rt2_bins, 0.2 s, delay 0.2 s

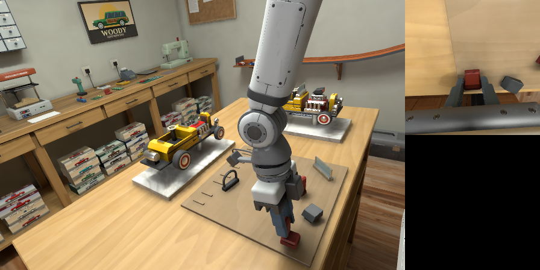R 352 56 53, -18 0 -98, 5 -100 0, 31. Camera 213 403 451, 62 -66 -43, -77 -62 -15

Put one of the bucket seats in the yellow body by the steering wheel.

0 151 125 153 128 126 145 255
